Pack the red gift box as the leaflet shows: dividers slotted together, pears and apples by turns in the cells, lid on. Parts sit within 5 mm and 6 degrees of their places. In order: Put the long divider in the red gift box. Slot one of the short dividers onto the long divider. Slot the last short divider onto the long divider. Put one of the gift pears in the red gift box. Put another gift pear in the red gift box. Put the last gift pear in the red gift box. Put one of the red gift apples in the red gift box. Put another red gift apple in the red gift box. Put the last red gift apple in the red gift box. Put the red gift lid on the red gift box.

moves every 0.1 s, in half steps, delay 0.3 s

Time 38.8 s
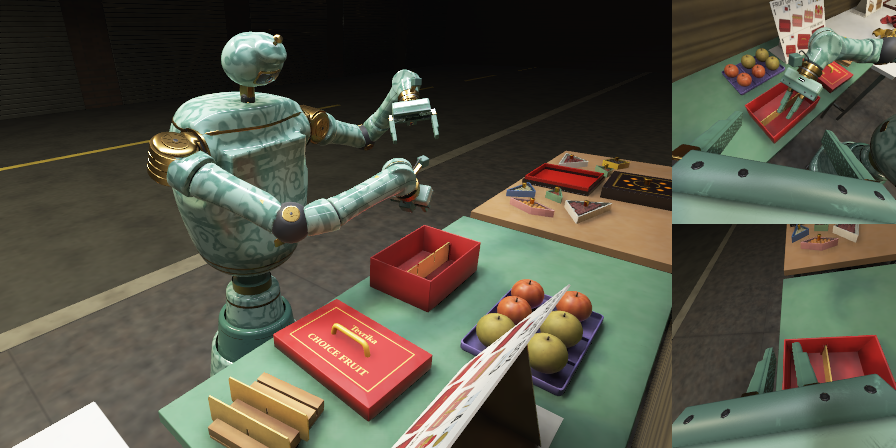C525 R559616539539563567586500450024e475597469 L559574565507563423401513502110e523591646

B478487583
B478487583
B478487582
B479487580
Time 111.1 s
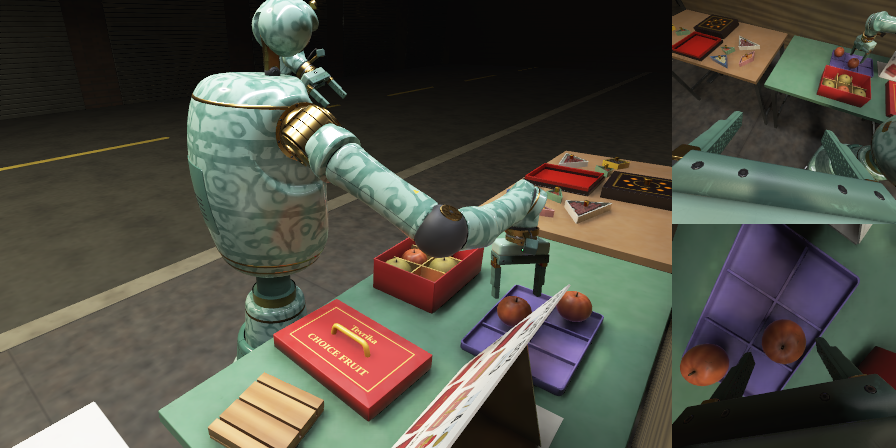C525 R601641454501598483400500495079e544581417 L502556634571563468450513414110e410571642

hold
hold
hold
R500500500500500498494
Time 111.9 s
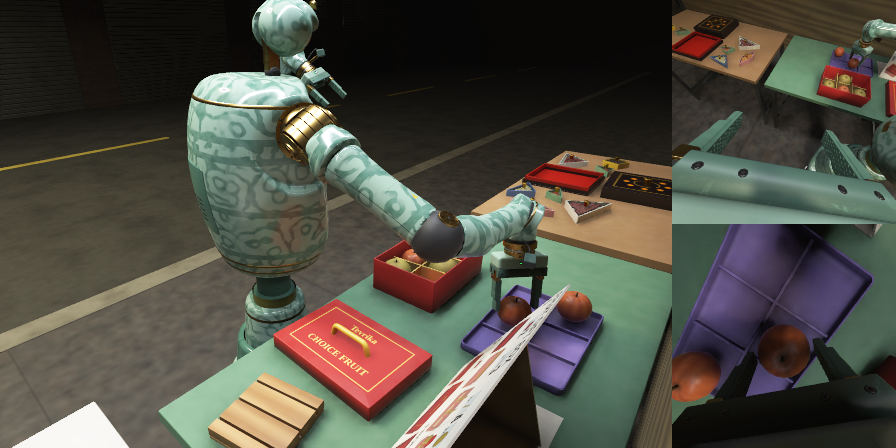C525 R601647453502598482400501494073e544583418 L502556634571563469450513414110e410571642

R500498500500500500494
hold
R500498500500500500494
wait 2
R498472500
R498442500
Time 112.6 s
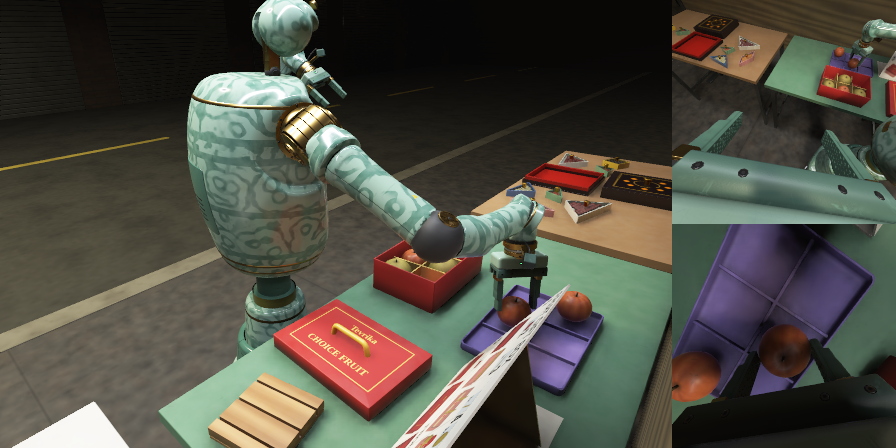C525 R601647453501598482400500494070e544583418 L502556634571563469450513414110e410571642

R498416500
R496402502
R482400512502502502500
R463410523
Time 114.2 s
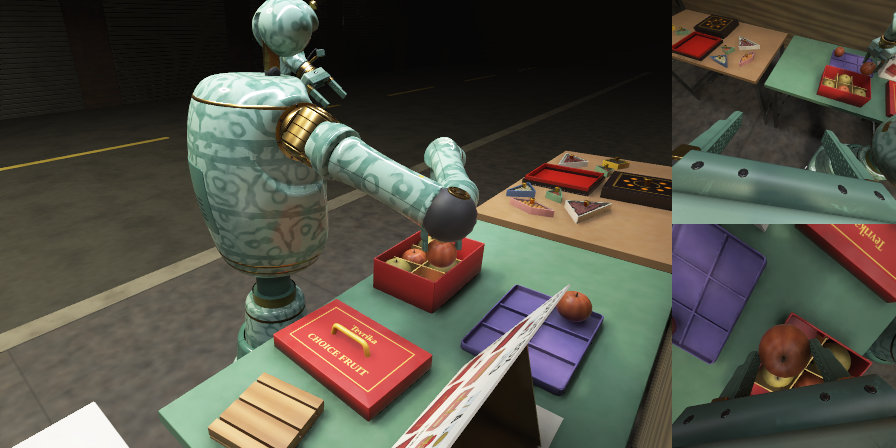C525 R561622479501599483400500496070e547572416 L502556634571563469450513414110e410571642

hold
hold
R500516500
R500538500500498500500
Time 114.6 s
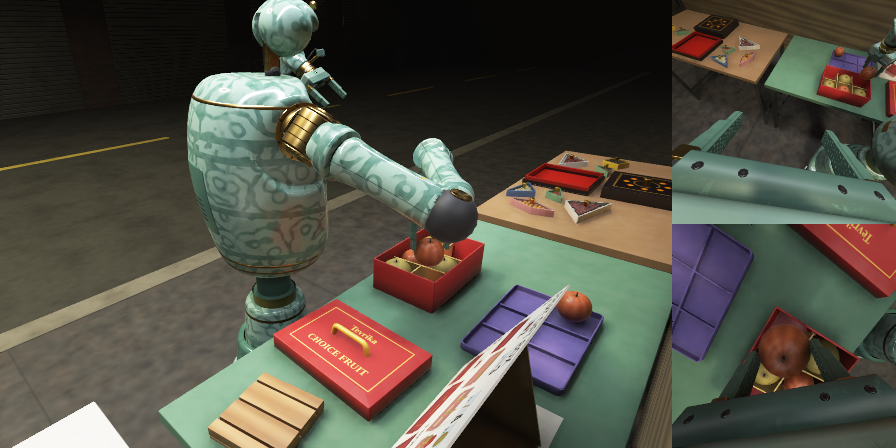C525 R556623481501599483400500496070e549574418 L502556634571563469450513414110e410571642

R498558500
R500568498500498498500
R500570496
R498566496e474542501
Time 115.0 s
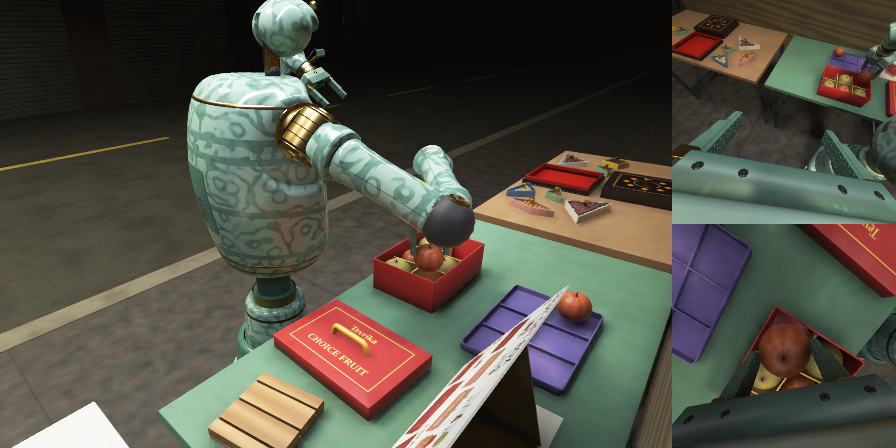C525 R556628481501599483400500495070e548576418 L502556634571563468450513414110e410571642

R498554498
R498538498
R500520500
hold
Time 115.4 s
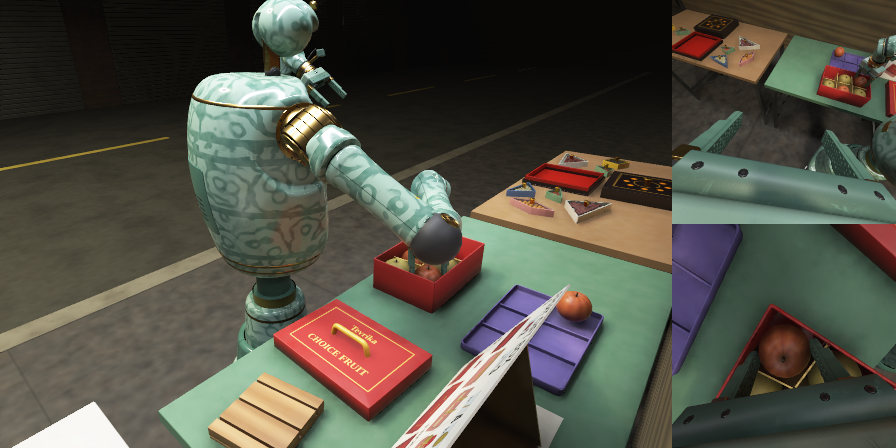C525 R556643481501598483400500494070e543585419 L502556634571563468450513414110e410571642

hold
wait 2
R500500498500500500510
R500500498500500500503
R498486500
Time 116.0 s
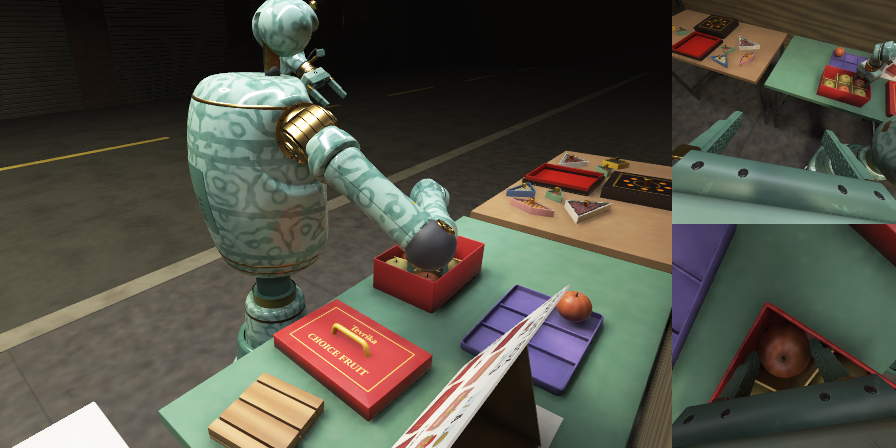C525 R556647481501599483400500494070e541588419 L502556634571563468450513414110e410571642

R498456498
R502428498
R506408498500502500500
R520410494502510500500
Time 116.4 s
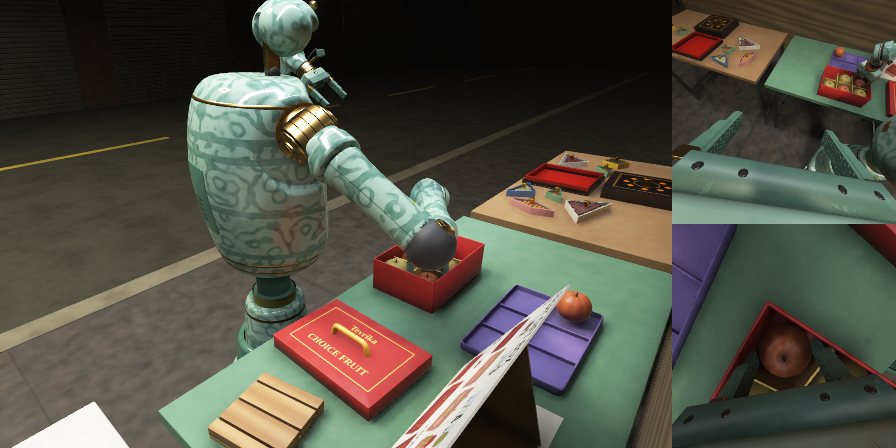C525 R556646481501599483400500494073e542587419 L502556634571563468450513414110e410571642

R538430489504524498500
R554458483506534496512
R560482481506538494500
R562496481506538494500
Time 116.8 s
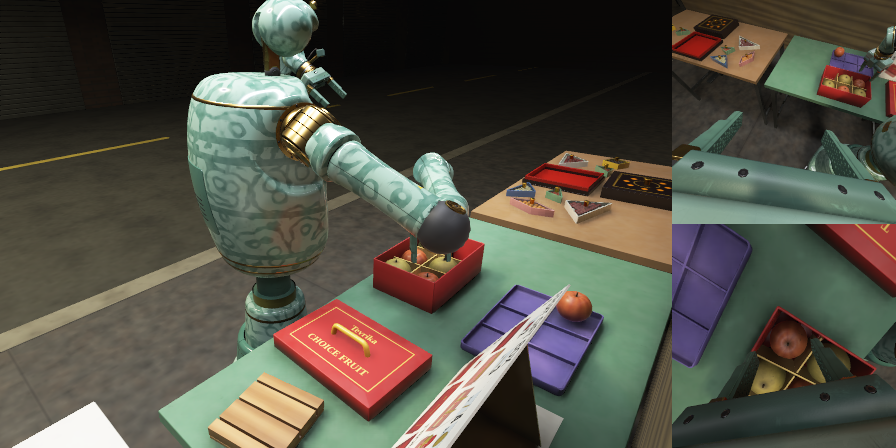C525 R558629480502599484400501497073e546577417 L502556634571563468450513414110e410571642

R563500479506536492500
R563502479506536492500
R565504480508538492500
R562504481508538492500
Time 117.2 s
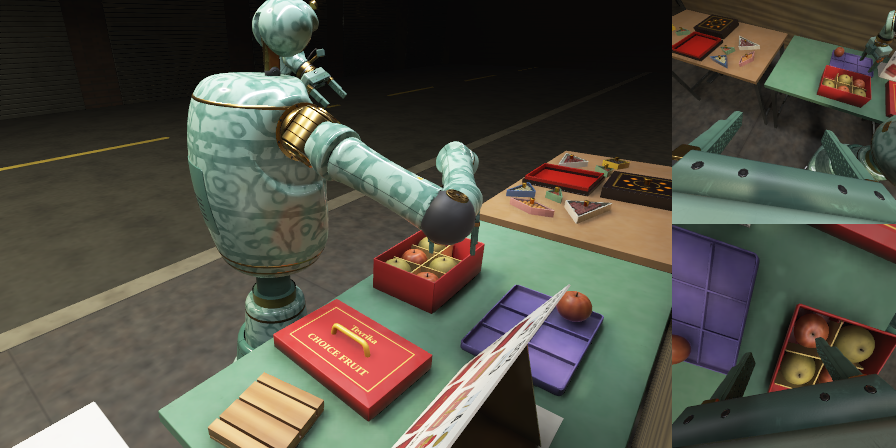C525 R570624477501599487403504523085e546572415 L502556634571563468450513414110e410571642

R562502481506536492500e500508504
R562502481506536492500
R563504479508538492500
R565504480508538492500
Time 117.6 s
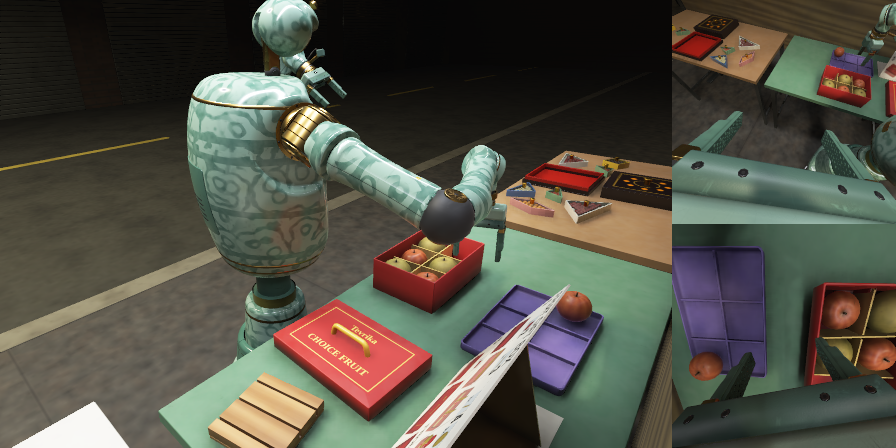C525 R584624472503600492413506549085e546572414 L502556634571563469450513414110e410571642

R563504479506536492500
R562504481506536492500
R562506481506538492500
R562508481508538492500
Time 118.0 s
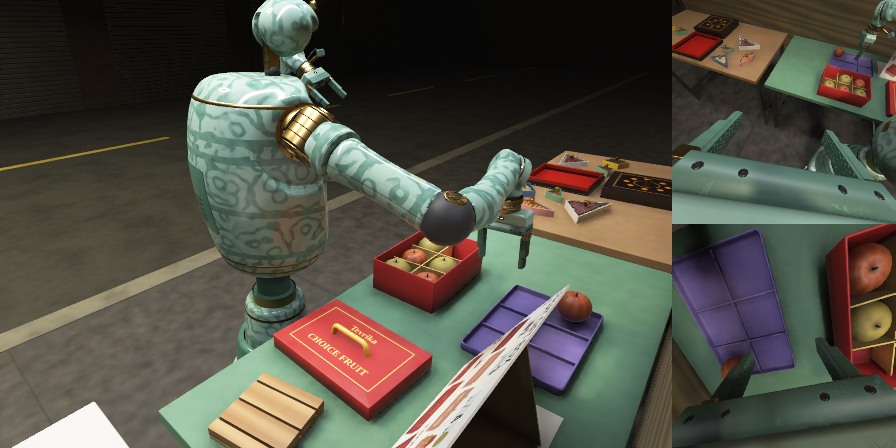C525 R597625468506600496430507571085e547573415 L502556634571563469450513414110e410571642

R563510479508536492500
R563510479506536492500
R562514481506538492500
R562518481506538492500
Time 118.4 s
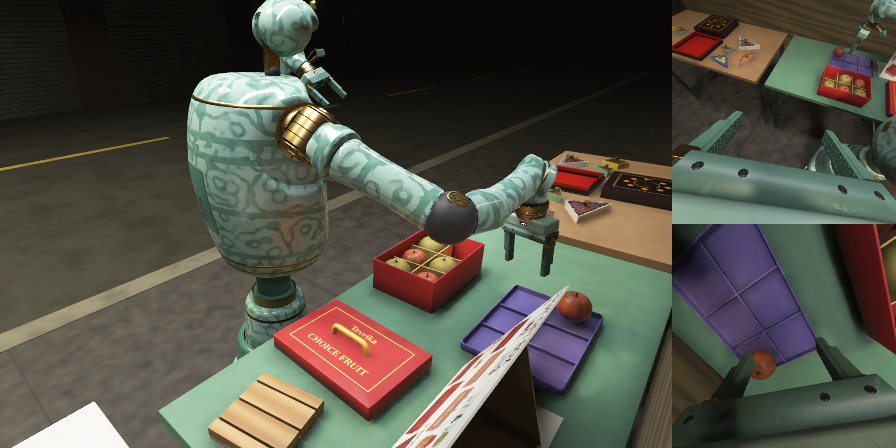C525 R610627464509600499453506588085e549575419 L502556634571563469450513414110e410571642

R563520479506538492500
R556522481506532492500
R548522485504520494500
R532518489500510496500
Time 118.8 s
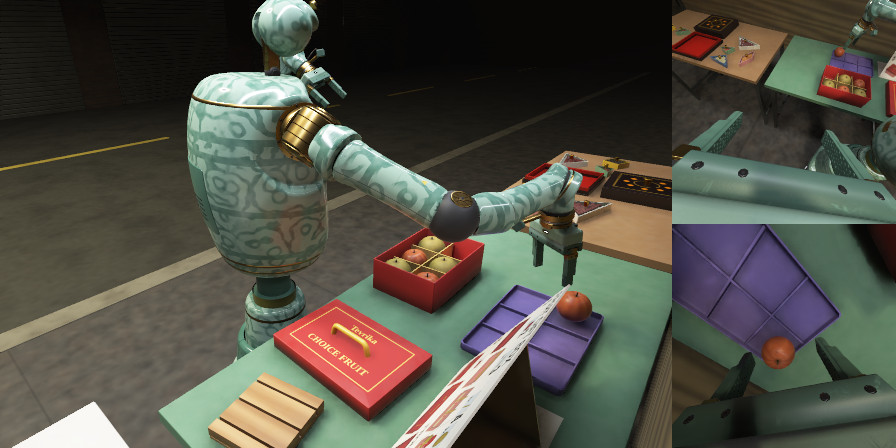C525 R624630460513599500479502598085e552577426 L502556634571563469450513414110e410571642

R516508496
R504502500
hold
hold
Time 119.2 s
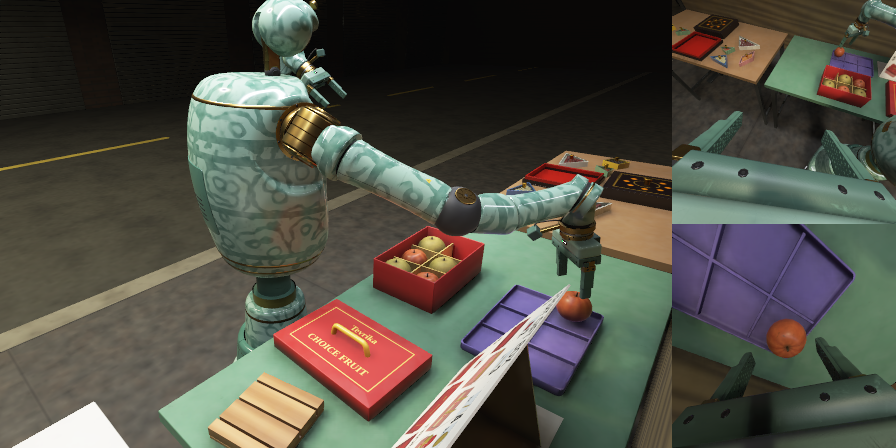C525 R634635457516599501495500600085e556577433 L502556634571563469450513414110e410571642

R502516506
R506534510
R508546508
R508546504498500498494
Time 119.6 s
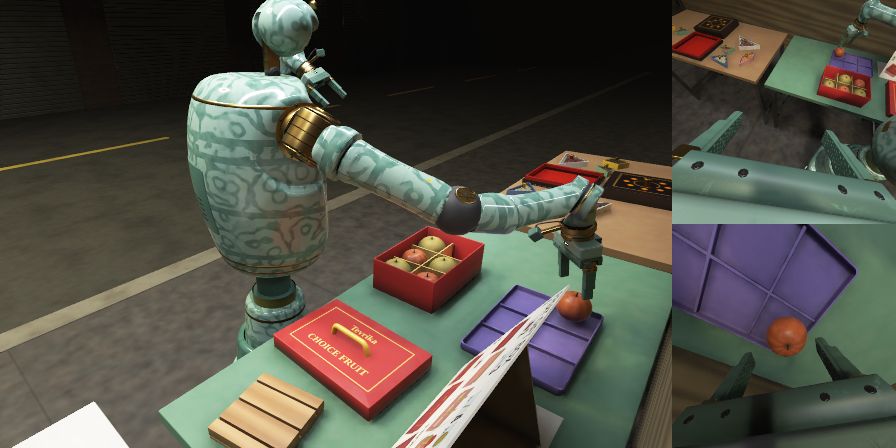C525 R634635457517599500495500600085e556578434 L502556634571563469450513414110e410571642

R506538502
R504528500
R502516498
hold
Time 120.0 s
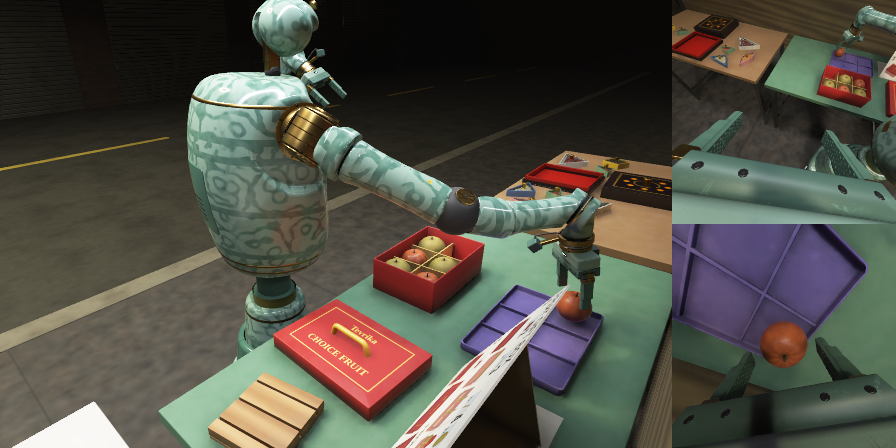C525 R636644458517599500495501600079e557580439 L502556634571563469450513414110e410571642

hold
R500498500500500500494
hold
R500498500500500500494
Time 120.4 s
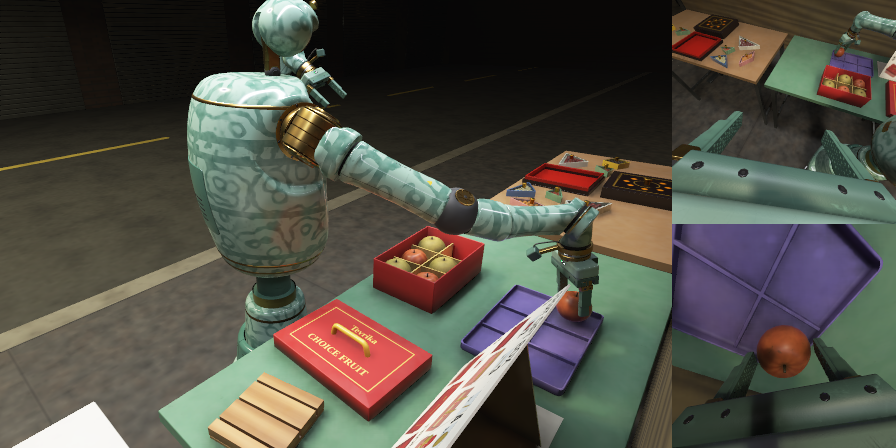C525 R637648458517598500495501600079e557581442 L502556634571563469450513414110e410571642

hold
hold
hold
R500472500500500500494
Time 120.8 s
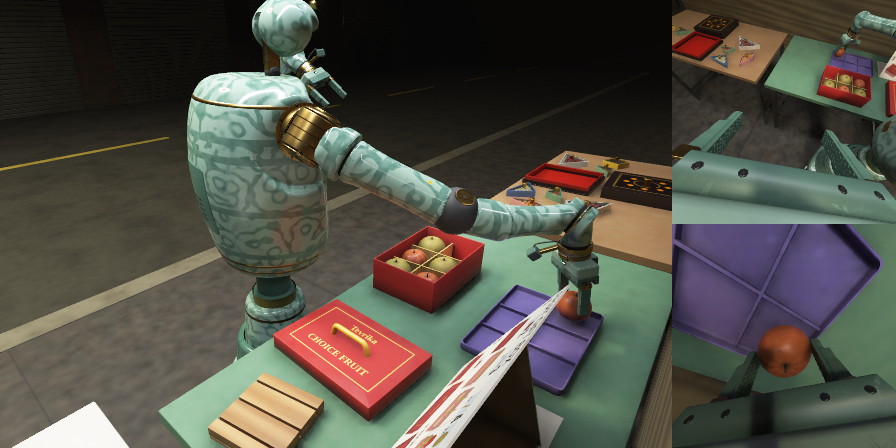C525 R637648458517598500495501600071e557581442 L502556634571563468450513414110e410571642

R500442500
R500414500
R496400502
R486396516
R473408529
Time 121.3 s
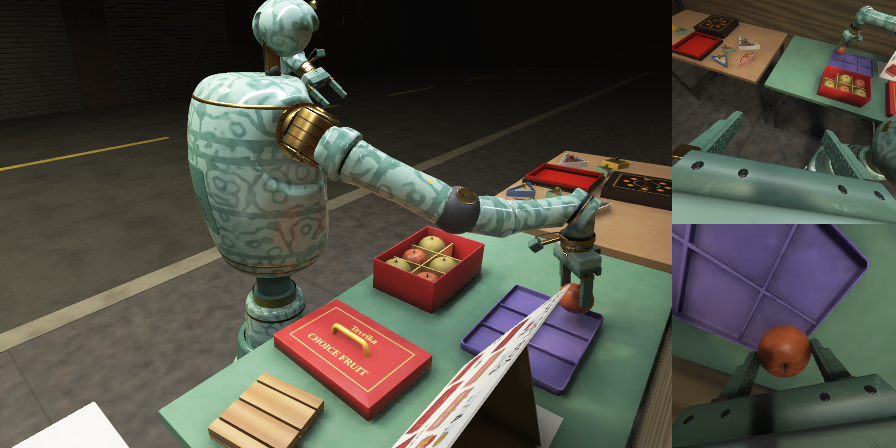C525 R637640458517598499496501600071e557580440 L502556634571563468450513414110e410571642

R455436551502500502500
R436468569
R426490580
R426498582
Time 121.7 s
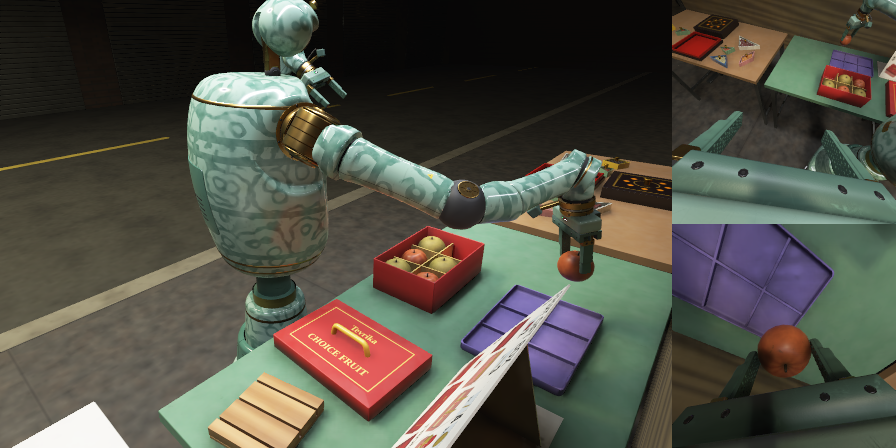C525 R633621462518598499496501600071e557574434 L502556634571563468450513414110e410571642

R424502582
R424504580
R424506582
R426506582
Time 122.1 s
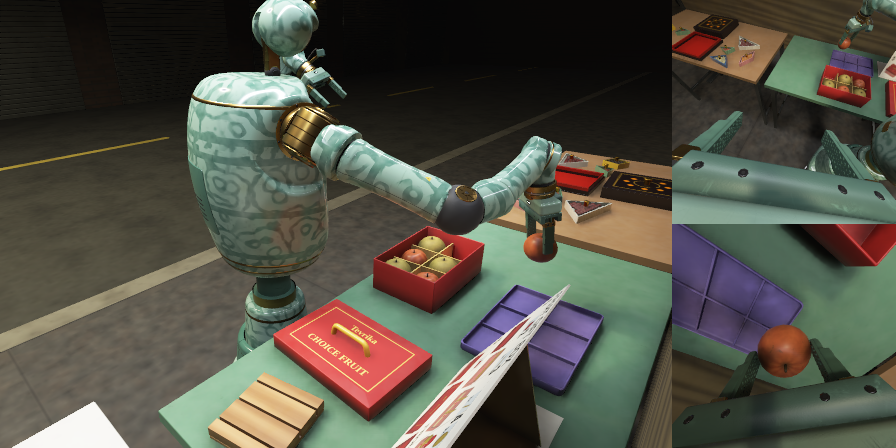C525 R618619479518598500496501600071e555576430 L502556634571563468450513414110e410571642

R426506582
R426508580
R432508572
R440506565
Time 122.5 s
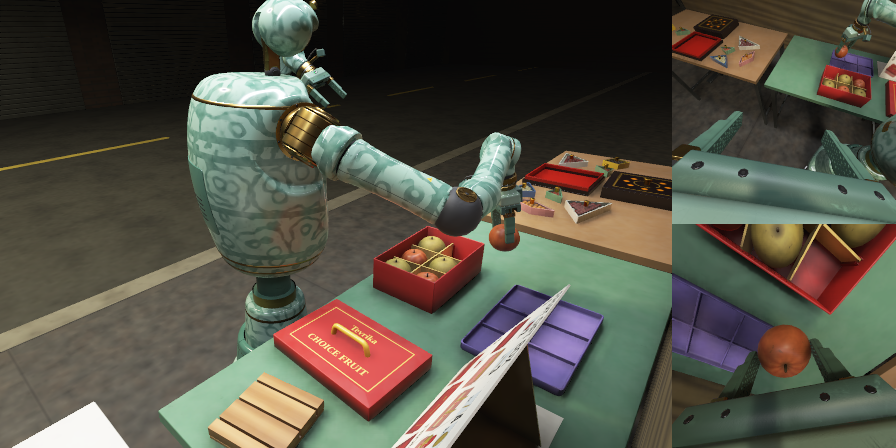C525 R603620495518598500496501600071e556578433 L502556634571563469450513414110e410571642

R451506551
R463504539
R479502522
hold
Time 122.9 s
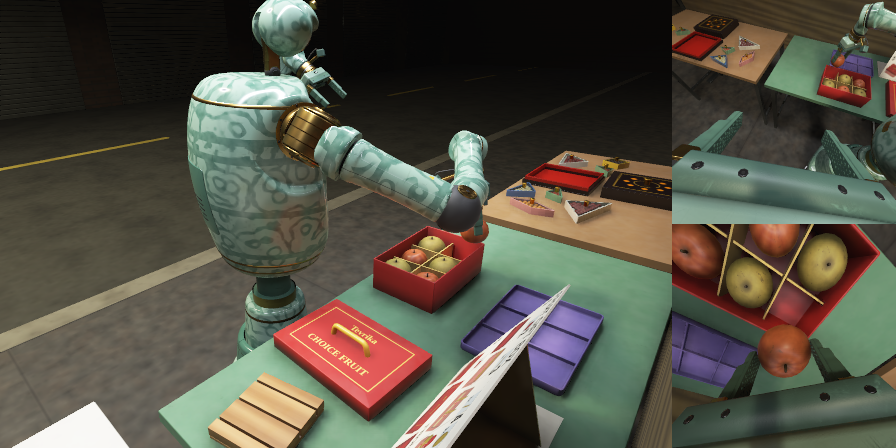C525 R589622510518598500496501600071e558579441 L502556634571563469450513414110e410571642

hold
R500498498502500500500
hold
hold
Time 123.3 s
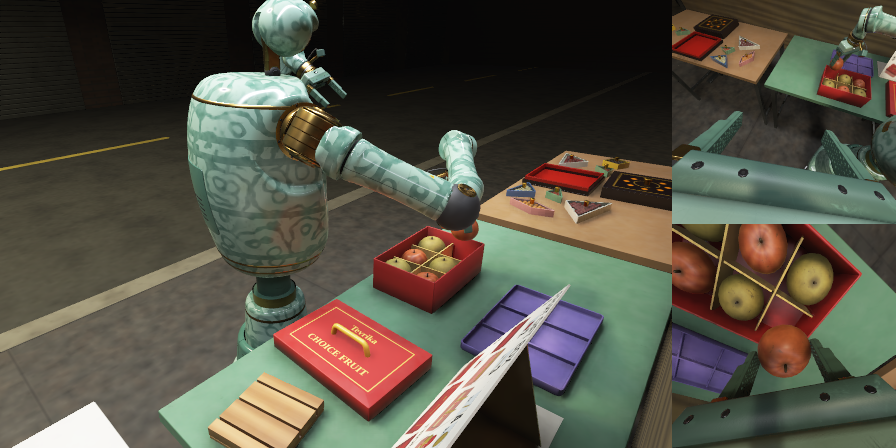C525 R586623514518598500495501600071e559580444 L502556634571563468450513414110e410571642

R496516502498500500500
R494536504
R496558504498498500500
R498570502
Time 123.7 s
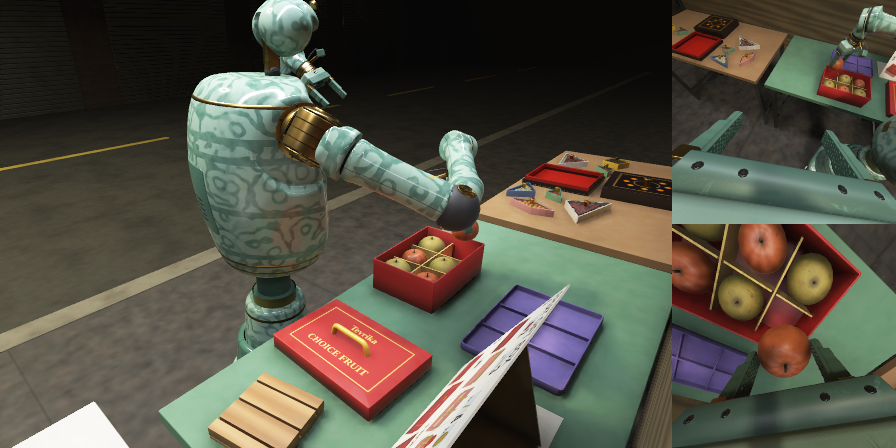C525 R586623514518598501496500600071e558580444 L502556634571563468450513414110e410571642

R502574500e476544505
R502568500
R502556500
R500540500
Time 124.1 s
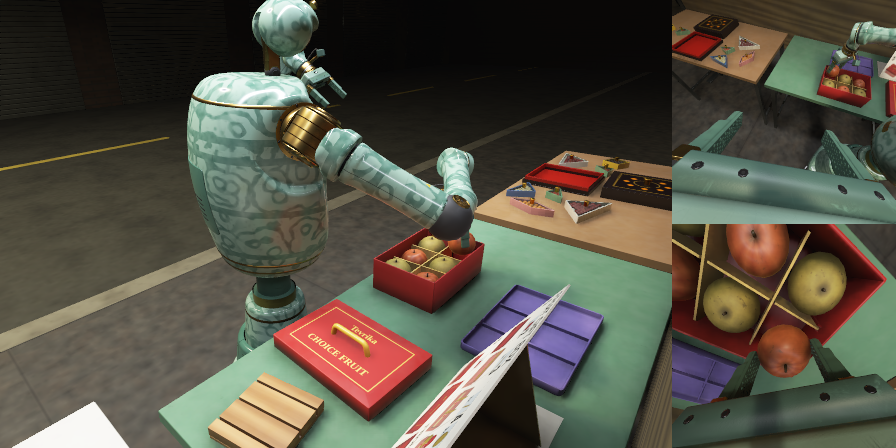C525 R585636515517599500495501600071e556586445 L502556634571563469450513414110e410571642

R500520498
hold
hold
R498498500
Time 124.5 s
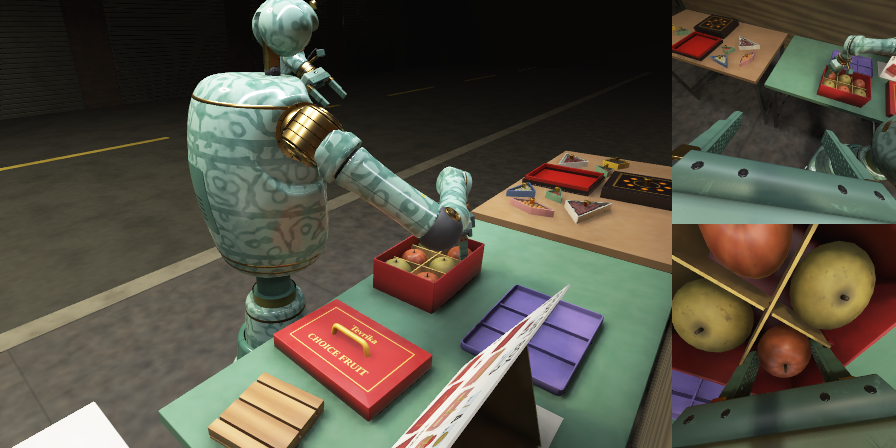C525 R585647515517599500495501600071e552592446 L502556634571563469450513414110e410571642

hold
hold
hold
R500500500500500500510
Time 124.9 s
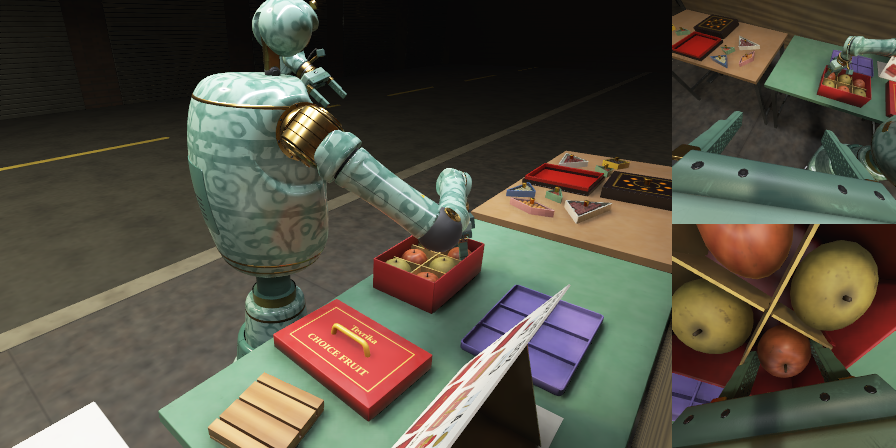C525 R585647515517599500495501600071e552593446 L502556634571563468450513414110e410571642

R500500500500500500503
R500486500
R498458500
R498428500
R500406500
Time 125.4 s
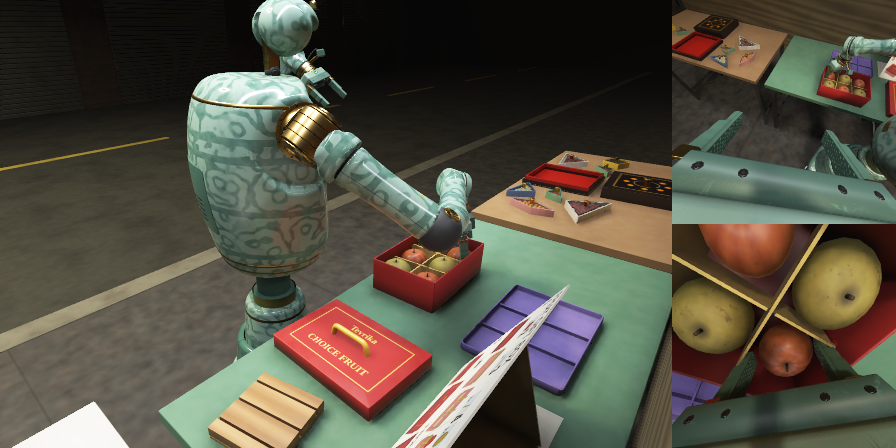C525 R586647515517599500495501600074e552593446 L502556634571563468450513414110e410571642

R500398500
R500406500
R498432500
R498466498
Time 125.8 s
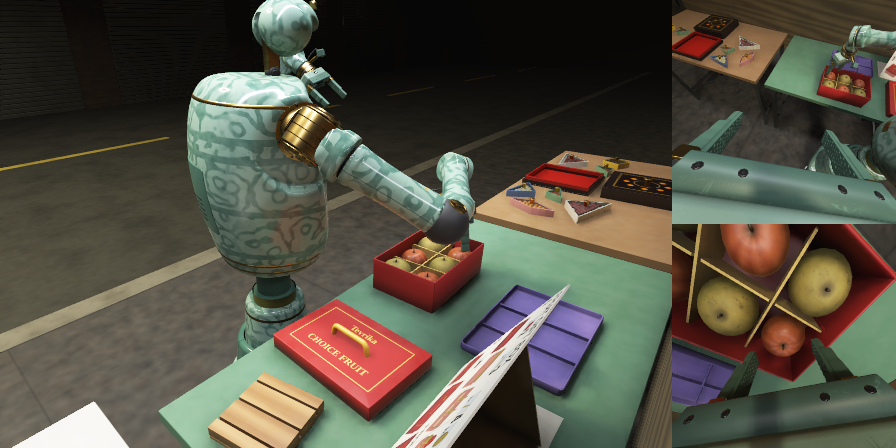C525 R585634515518598500495501600074e555587445 L502556634571563468450513414110e410571642

hold
hold
R500500500
hold
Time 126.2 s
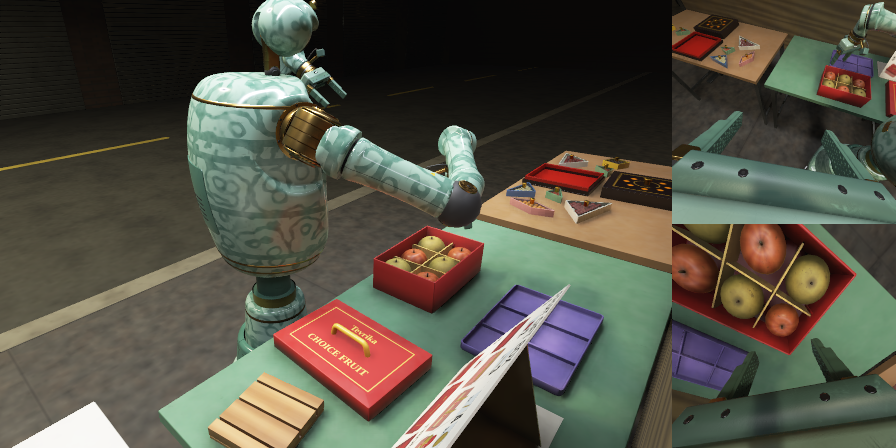C525 R585620515518598500495501600074e559578445 L502556634571563468450513414110e410571642

hold
B499502499
B496507496
B493513492
B490519488
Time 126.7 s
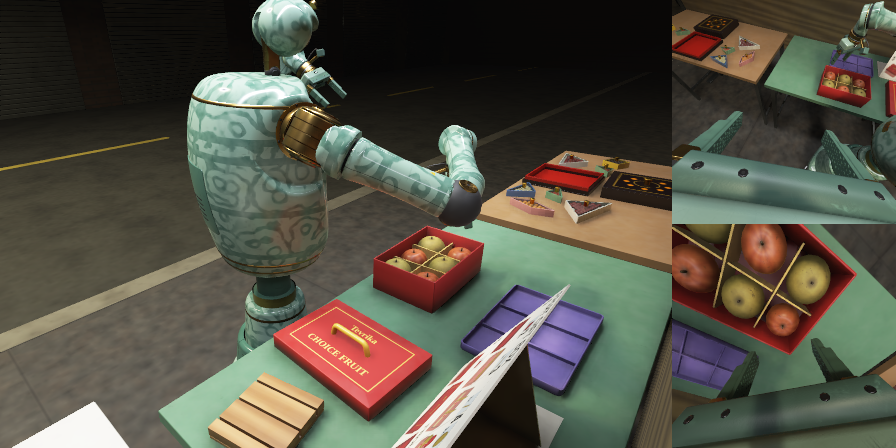C525 R585620515517598500495501600074e560578445 L502556634571563468450513414110e410571642

B487524485
B484528482
B482532480
B481535478
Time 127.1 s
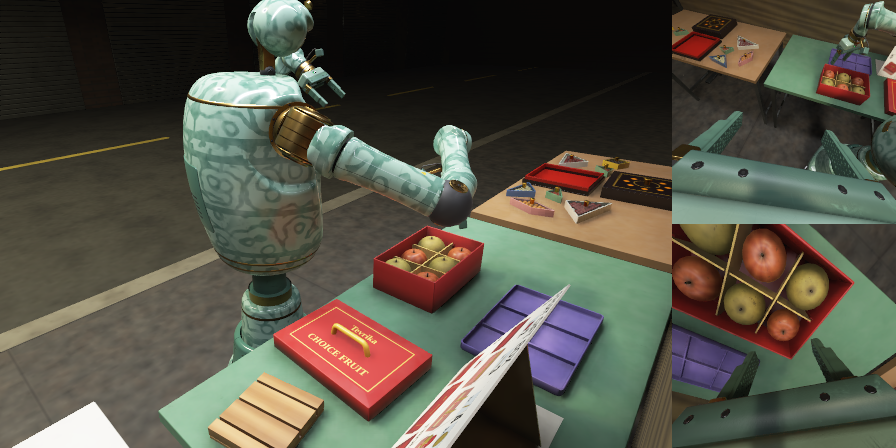C525 R581620515517599499497501600074e554578446 L500556637570563467448513415110e409571647

B479538476
B478540475
B478542475
B478541475
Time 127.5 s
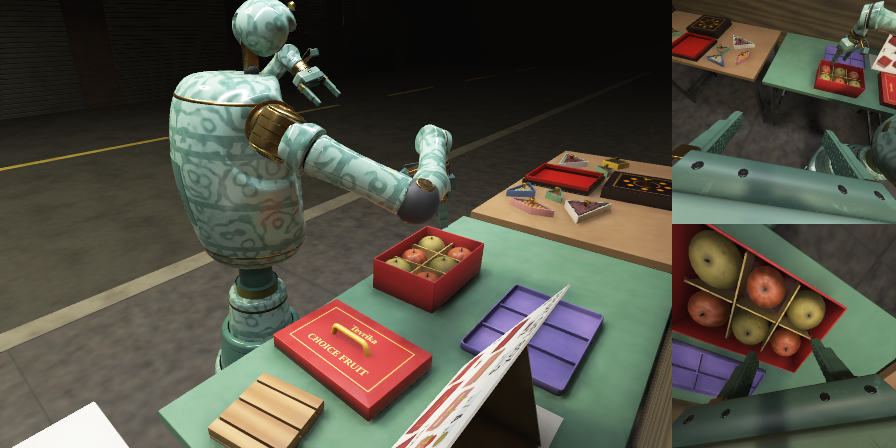C525 R569620517517599499503501600074e538578450 L495556643568563463443513419110e404571658

B478540475
B479538476
B481536478
B483532480
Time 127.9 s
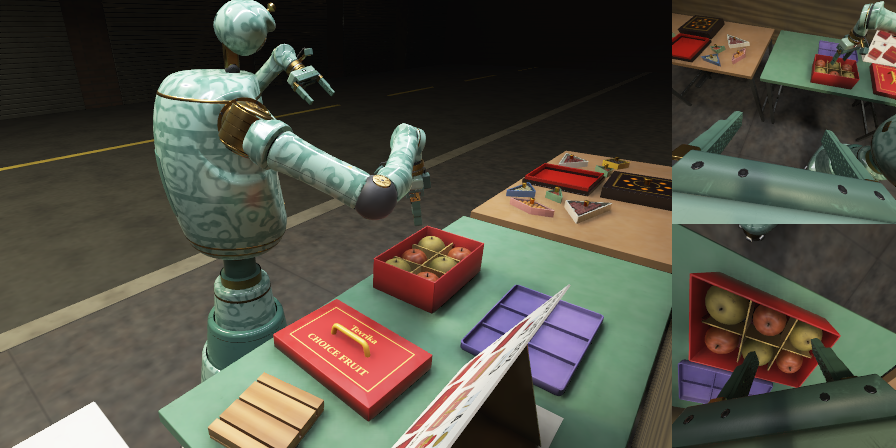C525 R553620521517598497510501600074e517578456 L489556652565563458438513423110e400571673

B485528483
B487523486
B490518489
B493513492
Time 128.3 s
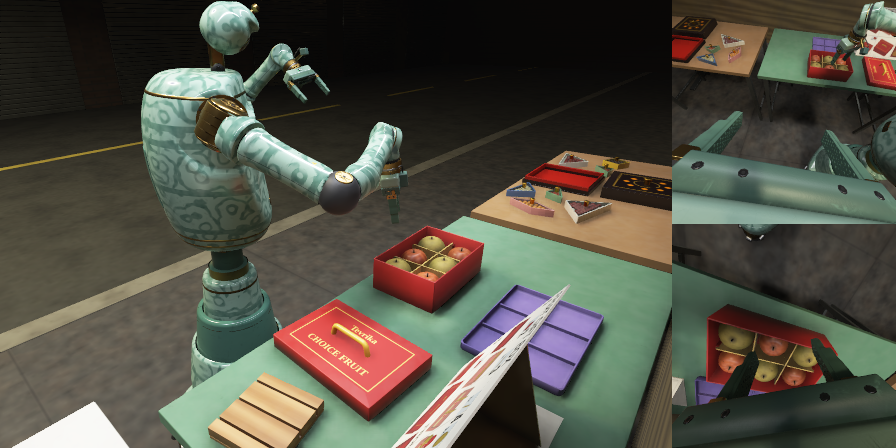C525 R540620525517598496516501599074e500578462 L484556660562563454433513427110e397571687

B496507495
hold
hold
hold
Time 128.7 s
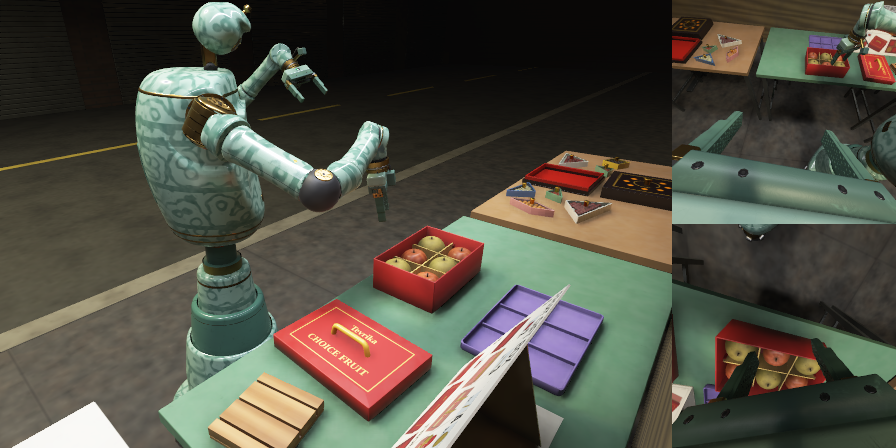C525 R533620527517598495520501598074e491578466 L482556664561563452430513430110e395571695

hold
hold
R494506508506486504494
R488512518514472508500
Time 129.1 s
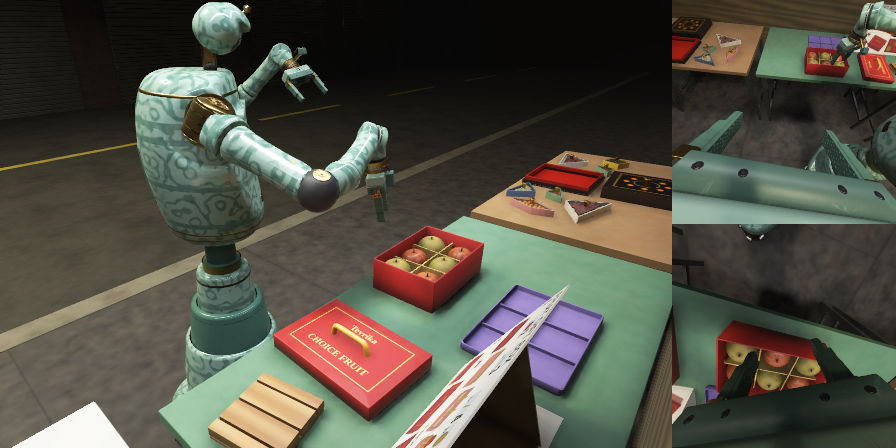C525 R533620527517598495520501598074e490578466 L482556664560563452430513430110e396571695

R484512520518466508500
R484512520518466506494
R486510518518464504500
R488508516518466502494
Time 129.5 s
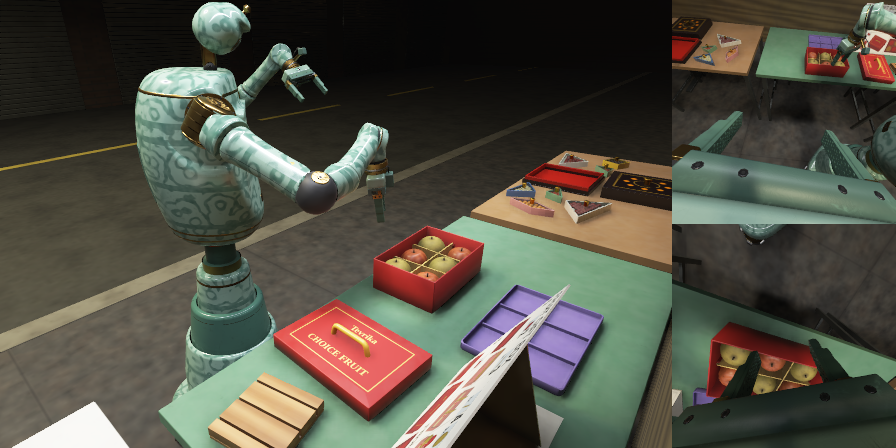C525 R531621529514599501510497599068e489580466 L482556664560563452430513430110e396571695

R488504514520466500500
R488502512520466498494
R490500510520468496500e476526489
R490498508522468495494
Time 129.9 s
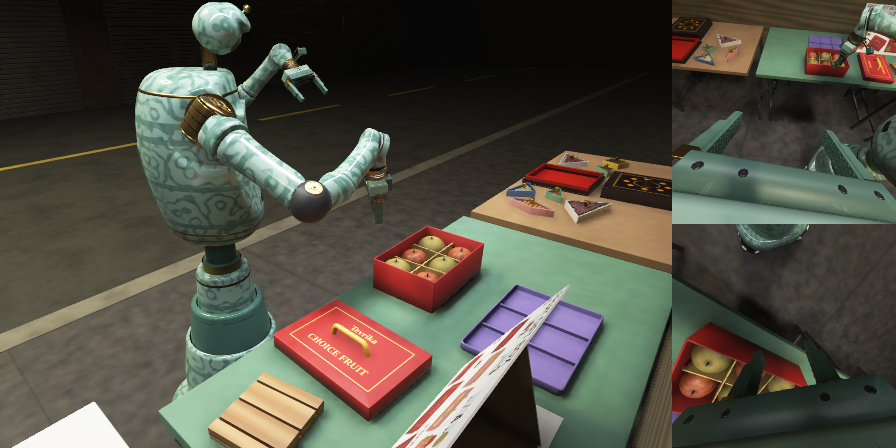C525 R528623533507598517485484598056e485585464 L482556664560563452430513430110e396571695

R492498504522468493500
R494498500520470488494
R496498496520470484500
R496496492520470482494
